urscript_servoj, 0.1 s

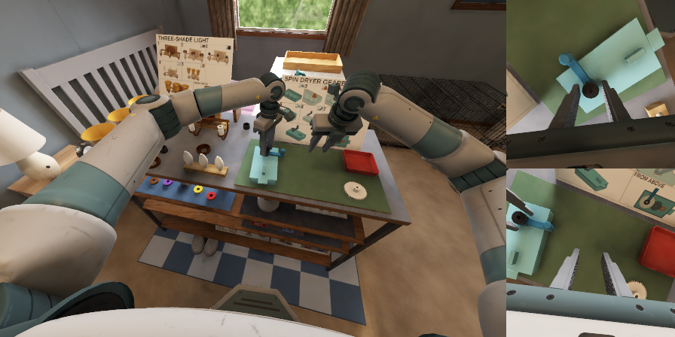R joints 74 36 -62 115 -113 103 61, 630 -166 144, 33 5 -94, 13 -99 0, 42. L joints 84 14 -83 78 -97 94 -54, 675 23 76, 0 0 -100, -88 47 0, 42. Torso joints 695. Base. Camera 135 9 562, 66 9 -75, 13 -99 0
servoj([1.2947, 0.6362, -1.0894, 2.0036, -1.9742, 1.7916, 1.0707]) # right
rq_move(171) # right
servoj([1.4737, 0.2414, -1.4541, 1.3674, -1.6903, 1.6414, -0.9453]) # left
rq_move(172) # left
set_torso([0.695])
set_base([0.000, 0.000, 0.0000])

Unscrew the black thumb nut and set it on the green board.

servoj([1.4880, 0.2441, -1.4772, 1.3683, -1.6718, 1.6233, -1.5983]) # left
